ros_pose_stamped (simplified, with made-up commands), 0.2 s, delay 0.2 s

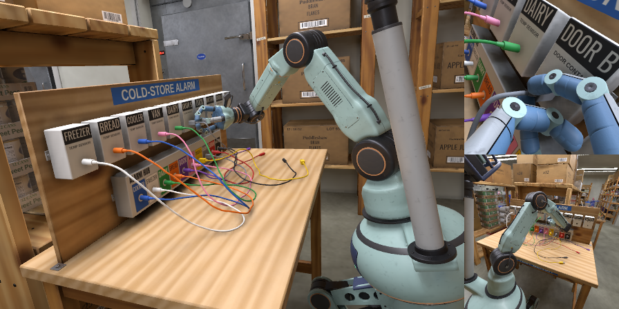R 558 -45 217, 59 81 -1, 81 -59 -1, 22, tips 0 27 99, 8 -11 135, -11 -12 136. Base. Camera 43 893 371, 37 -89 -26, -93 -36 -8
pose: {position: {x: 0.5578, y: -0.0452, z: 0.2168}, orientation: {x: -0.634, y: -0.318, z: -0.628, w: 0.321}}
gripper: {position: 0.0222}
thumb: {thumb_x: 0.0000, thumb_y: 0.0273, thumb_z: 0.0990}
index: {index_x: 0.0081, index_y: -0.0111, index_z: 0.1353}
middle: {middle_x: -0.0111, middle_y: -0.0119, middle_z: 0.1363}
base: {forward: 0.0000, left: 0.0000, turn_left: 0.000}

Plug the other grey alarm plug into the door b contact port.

pose: {position: {x: 0.5523, y: -0.0430, z: 0.2157}, orientation: {x: -0.636, y: -0.313, z: -0.629, w: 0.317}}
gripper: {position: 0.0151}
thumb: {thumb_x: 0.0000, thumb_y: 0.0273, thumb_z: 0.0980}
index: {index_x: 0.0081, index_y: 0.0015, index_z: 0.1402}
middle: {middle_x: -0.0100, middle_y: 0.0007, middle_z: 0.1410}
base: {forward: 0.0007, left: 0.0000, turn_left: 0.000}
